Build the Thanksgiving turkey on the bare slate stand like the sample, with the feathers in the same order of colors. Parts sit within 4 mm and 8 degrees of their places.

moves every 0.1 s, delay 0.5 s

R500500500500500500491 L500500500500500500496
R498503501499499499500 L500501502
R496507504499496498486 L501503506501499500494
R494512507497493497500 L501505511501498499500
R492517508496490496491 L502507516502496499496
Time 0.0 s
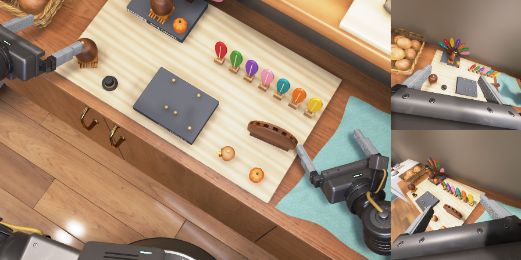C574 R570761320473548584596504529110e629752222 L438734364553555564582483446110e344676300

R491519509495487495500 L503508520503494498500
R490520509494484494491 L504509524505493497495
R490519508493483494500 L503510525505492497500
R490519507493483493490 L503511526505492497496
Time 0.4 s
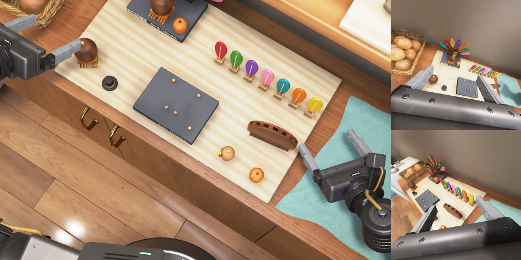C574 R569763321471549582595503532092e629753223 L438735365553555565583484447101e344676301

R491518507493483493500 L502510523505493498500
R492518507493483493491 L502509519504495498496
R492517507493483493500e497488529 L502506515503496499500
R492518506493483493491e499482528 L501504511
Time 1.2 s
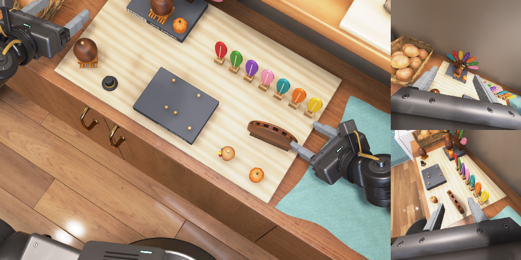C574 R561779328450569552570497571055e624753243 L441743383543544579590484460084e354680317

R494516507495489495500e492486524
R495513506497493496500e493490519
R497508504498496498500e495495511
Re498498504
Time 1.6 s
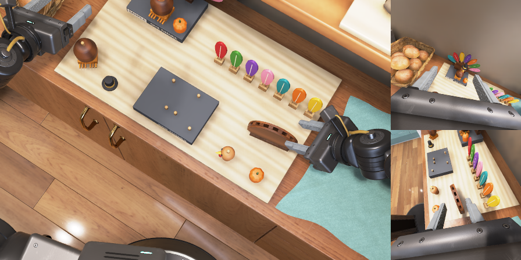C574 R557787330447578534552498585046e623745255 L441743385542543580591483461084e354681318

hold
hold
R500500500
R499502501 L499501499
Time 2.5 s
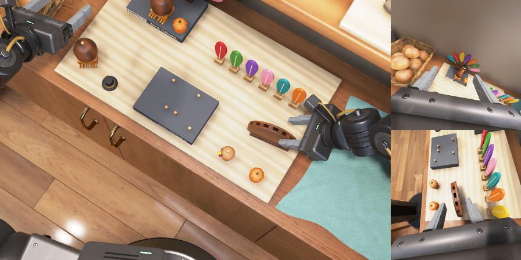C574 R555792333448582523541500591046e619741264 L441743385542543580591483461084e354681318

R489516505500500500460 L475545476490509509500
R496508503500501500460 L484547485490503510500e497517498
R500504501500501500460 L492546493491498510500e515467523
R502500500500500500460 L498544499491494511500e532440544
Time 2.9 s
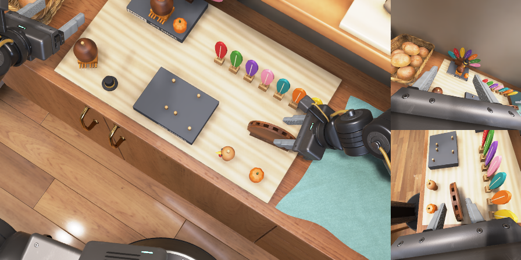C574 R551799335447582524541500591046e616746266 L435748380548549573587484453084e342694307

R502501499500500500471 L505542504492490509500
L509540509493488508500
R500500500 L513539512493486508500
R500499500 L516538514493484508500
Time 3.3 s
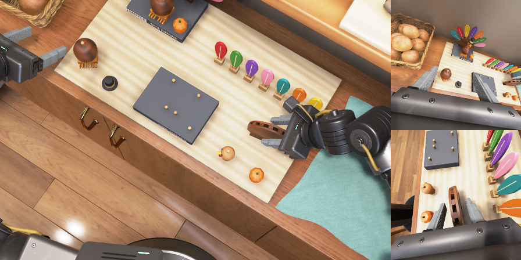C574 R547805337448582524542500591036e613748267 L425765372548562562584487448084e339703304

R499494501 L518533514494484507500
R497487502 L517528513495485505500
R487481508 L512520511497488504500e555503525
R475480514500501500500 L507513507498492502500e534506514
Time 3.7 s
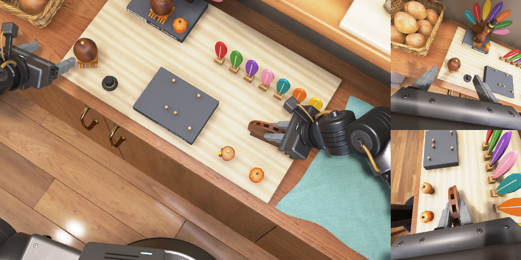C574 R547805337448582524542500591016e614749267 L428782374531574559592493461084e361687328

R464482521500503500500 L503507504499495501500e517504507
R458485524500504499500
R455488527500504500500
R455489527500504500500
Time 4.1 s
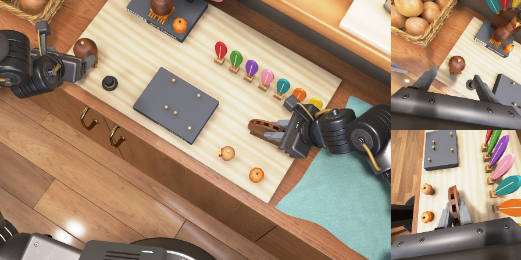C574 R547803337448582524542500591016e613747268 L434794379513581558598498480084e386685343

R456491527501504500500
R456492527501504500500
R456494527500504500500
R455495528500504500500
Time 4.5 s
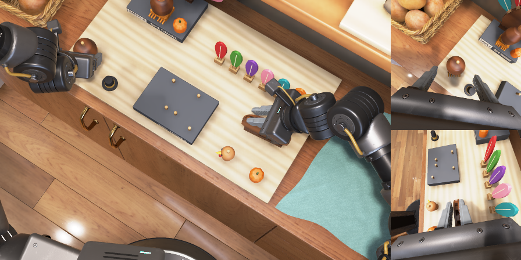C574 R532795346449582526545500589016e602744282 L436798381507582557599500488084e396687347

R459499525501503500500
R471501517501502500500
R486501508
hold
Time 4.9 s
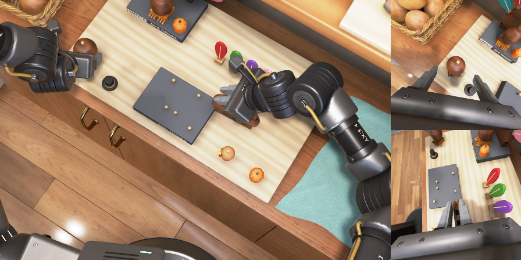C574 R514792357451582529550500587016e586741294 L436798381507582557599500488084e396687347

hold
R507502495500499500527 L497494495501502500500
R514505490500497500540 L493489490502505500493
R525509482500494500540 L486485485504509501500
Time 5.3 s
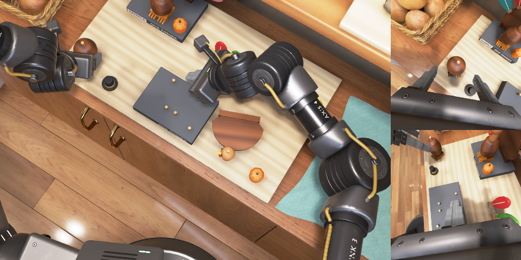C574 R499792366452582530553500585000e574739300 L436798381507582557599500488084e396687347

R533511475501491500540 L481483482505513501487
R541514470501488501540 L478483480506516502500
R544515468501486501540 L476484480506518502494
R546516467500485501540 L476485481507518502500
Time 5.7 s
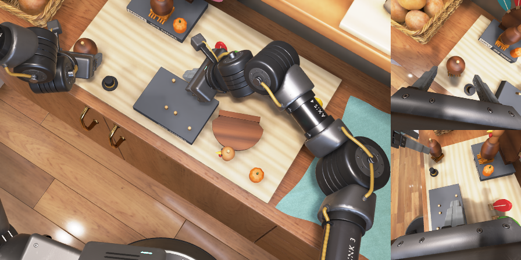C574 R501792365452582530552500585000e576740298 L435797380508581557599500486084e392686346

R544516468500485500540 L478486483507518501493
R535513475500489500530 L482489485506515501500
R525509481500493500500 L485491488505512501500
R519507486500495500500 L488493489504511501500
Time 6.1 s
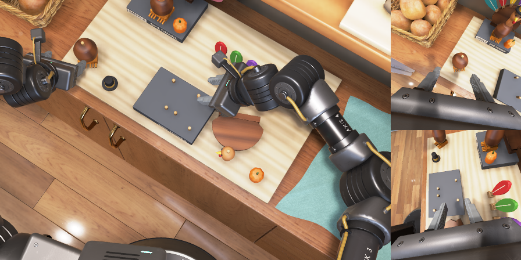C574 R515797355447581524540499592056e592744289 L428790373517578561595504468066e367688333

R518506488500496500500 L489493489504511500494e472587435
R516505489500496500500 L486491486504511500500e485587437
R514504491500497500500 L477489483504511502493
R509503494 L481489485504509501500
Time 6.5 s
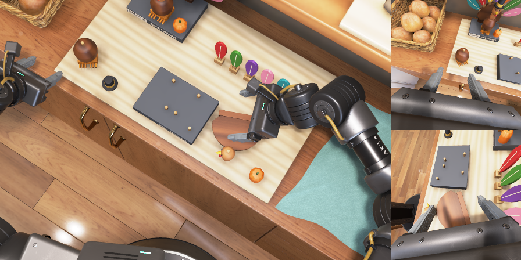C574 R531803343444581515524498597108e603745281 L419785366530573562585509448058e341703308

L485492488502506501500
L492496495
L497499499
hold
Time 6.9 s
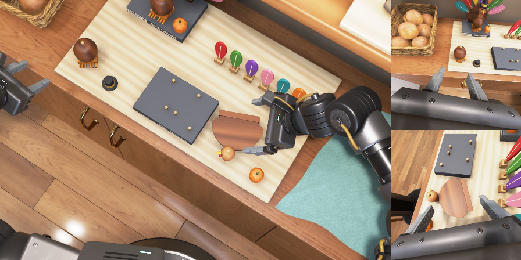C574 R537805339443581513519498598108e607745277 L415782362538570561577512437052e334729288

hold
hold
hold
R497504501
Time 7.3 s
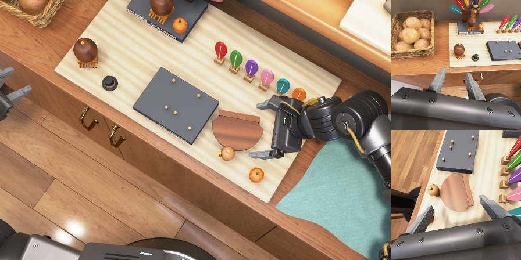C574 R539806337443581512517498599108e608745276 L409778357543568559570516431045e333740275

R493510501
R489516502501500500500
R487518502
R488516502
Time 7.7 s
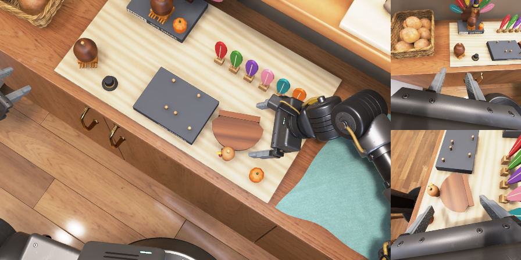C574 R539806337443581512517498598108e608745276 L409779357543568559571516431045e333740275

R491513502 L501500500501501500500
R494510502 L505501498502503501500
R495507501500500499460 L511502497503506501500
R497503500500500499460 L517502495504509502500
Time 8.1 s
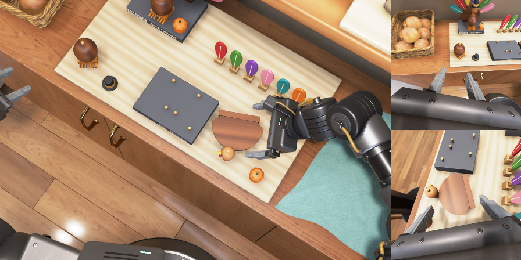C574 R536810338443581512517497598108e605748277 L409779357543568559571516431045e333740275

R499501500500500500460 L521504493506512502500
R501500500500500500460 L526504492507515503500
R501500500500501500490 L530505491508517503500
R501500500500500500490 L532504491508518504500
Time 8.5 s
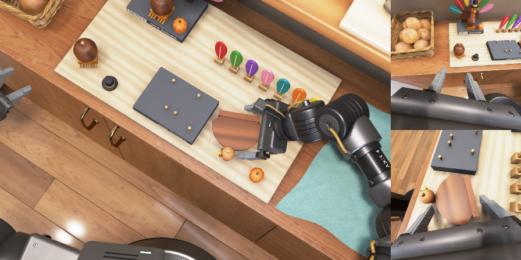C574 R533815339443581512517497598108e602751278 L410779357544567559568518429045e334741275

R501499500500500500490 L533504490509518503500
R503495502 L533503489509518503500e506502515
R505489505 L533503489508518503500e506503517
R507483507499502502500 L533502489508518504500e509506521
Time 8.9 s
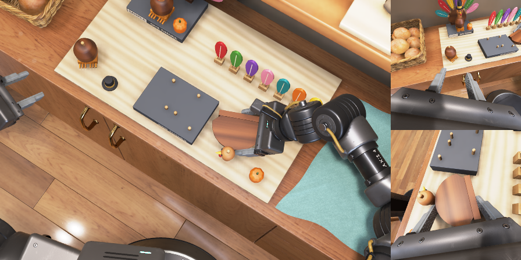C574 R532816339443581512517497598090e602751278 L419780354552564556554526420045e335743277

R508479507496504504500 L534501490508519504500
R507476506493506507500 L534501489508518503500
R503474504490508509500 L535500489508518503500
R497476499489509510500 L536499488508518503500
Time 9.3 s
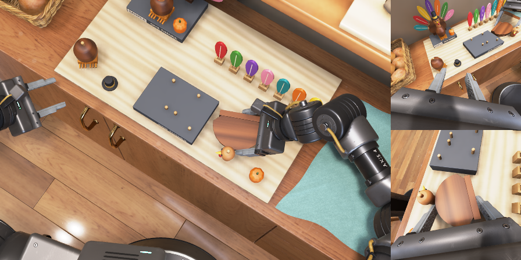C574 R533815339443582513517497598090e602749279 L433782350562561549531539413045e337745284

R492477496488509510500 L536497489509518504500
R488480493488510511500 L537497488509518504500
R486483492488510511500 L537496489508518504500
R484485491488510511500e504506493 L539495489508519504500
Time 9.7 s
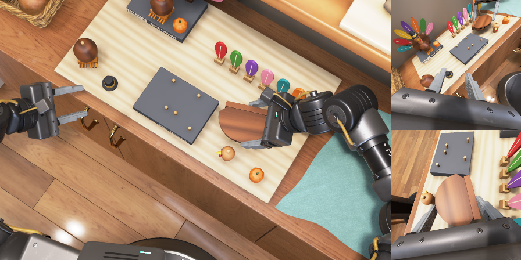C574 R536806342439578511524505597090e604745280 L446783346570559539507550414045e343751293

R484486491488510511500 L540494489508518504500
R484487490488510511500 L541492488508518503500
R483487490489510511500 L542490488508518503500
R483486489489510511500 L544488488508518504500e546492543
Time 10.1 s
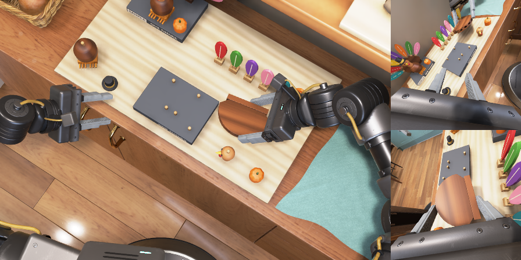C574 R533798341431572508533522592090e604746279 L459782342575559530486559420045e351757301

R482485489488509511500 L545487488508518504500e544478546
R483485490490508510500 L542486490507516503500e540471542
R484485491492507508500 L537486491506514503500e539476534
R487487492494506506500 L528488493505510502500e532479525
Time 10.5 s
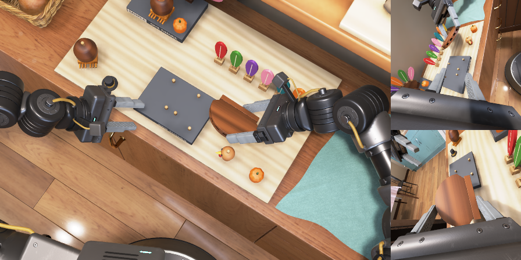C574 R526792337421560507542545579090e606751275 L478779337578560515461567437045e372764320

R491489494495504504500 L520491495503507501500e521482517
R495493497 L510495497e509490508
L503498500501501500500e503495503
L499500500e500499500
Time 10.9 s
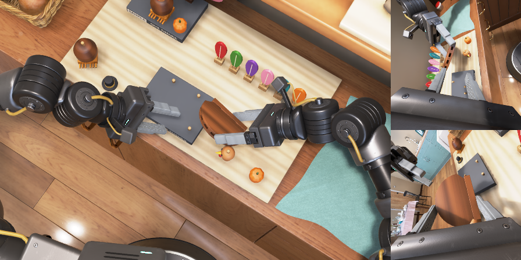C574 R520787333414551509543561567090e605756271 L494775333577563505446570453045e385757334

R500500500 L499500500500500500500
hold
hold
L506504500
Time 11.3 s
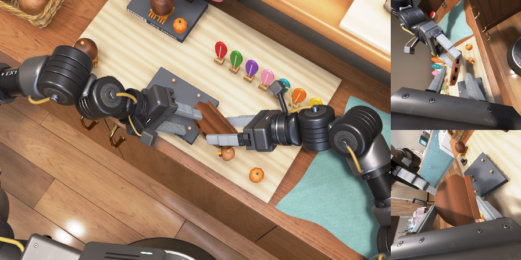C574 R516782331412547511543568559090e605758269 L503771331576565499440571463045e395750342

L512510499499499500500
L519516499498499500500
L523520499
L521518499499500500500
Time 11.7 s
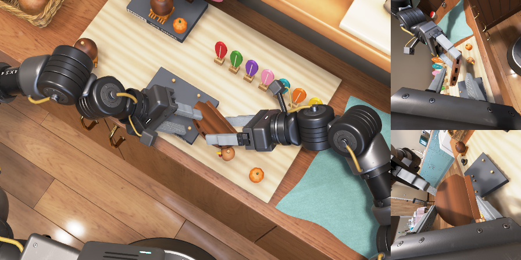C574 R516782331412547510543568559090e605758269 L503771331576565499440571463045e395750342

L515513499
L507506500
L502502499
hold
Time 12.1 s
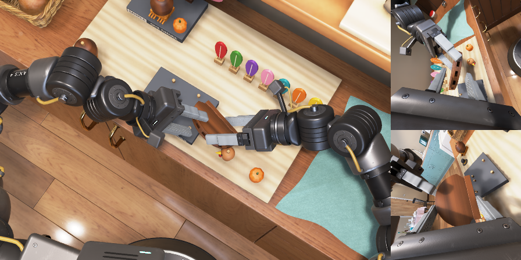C574 R516782331412547510543568559090e605758269 L508776331576565499440570462045e401755341

L500500499500500500460
L500500500500500500460
L500500500500500500460
L500499500500500500464
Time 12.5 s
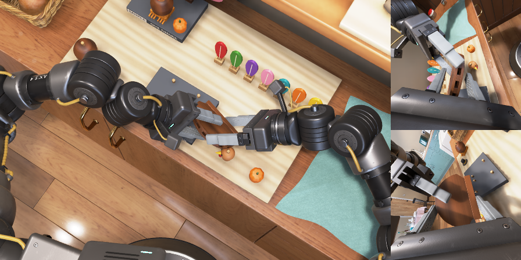C574 R516782331412547510543568559090e605758269 L513781331576565498440570461045e405758340

hold
hold
hold
hold
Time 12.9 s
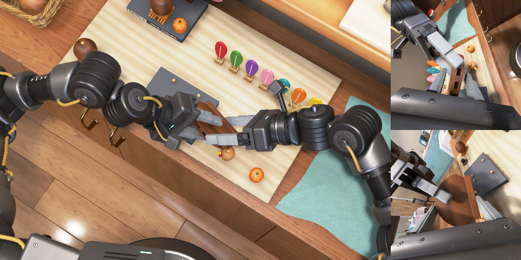C574 R516782331412547510543568559090e605758269 L513781331576565498440570461028e405758340

R500500500500500500519
hold
hold
hold
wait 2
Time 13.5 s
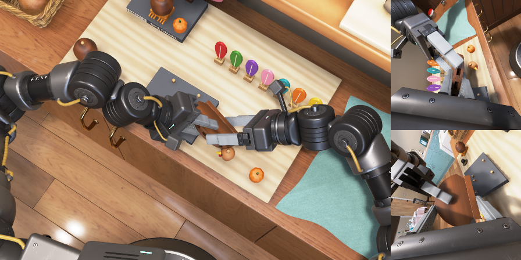C574 R516782331412546510543568559090e605758269 L513781331576565498440570461016e405758340

R503498499
R509495498
R518492501501500499500 L498501503499499501500
R528490506503499496500 L496503510497498502500
R532492513505498492500 L494505517493497503500
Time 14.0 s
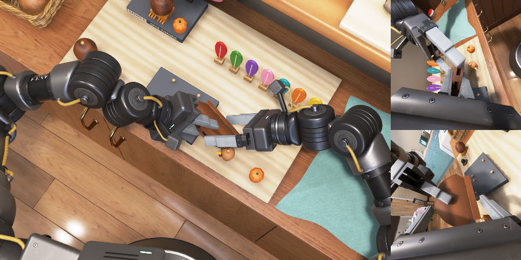C574 R516782331412547510543568559109e605758269 L514781331576565498440570461016e405758340

R534498522507497488500 L491506523489495505500
R532504526508496485484 L490507525487494507500
R530506525509495484500e502465518 L489507526485493508500e500480510
R530507522509495484474e503465514 L490507525484493509500e500477511
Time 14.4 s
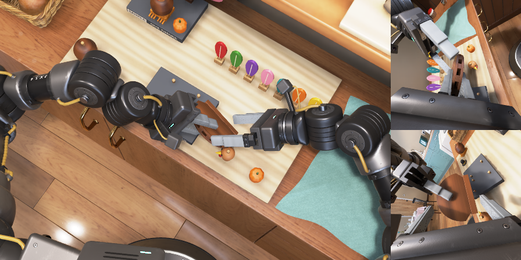C574 R522779331413548511544566561109e609755269 L513781332575566498439568459016e404758340

R531507519509496484500 L490505524483493509500e502477511
R531508516509496484483 L490505522483493508500e504477511
R532508514509496484500 L490506523483493509500e504473511
R534507512510496484482 L490506524484492509500e506474510
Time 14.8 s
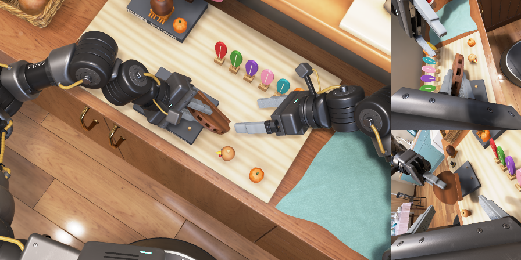C574 R535780341423562512551550570093e610742275 L509784342570571491438554444016e403753343

R536507511510496484500 L490506525484493509500e511476509
R537508510509496485482 L490509524485493508500e514477510
R536507510507497487500 L491510525486494507500e516478508
R531505510505498490500 L492513521490495506500e515486505
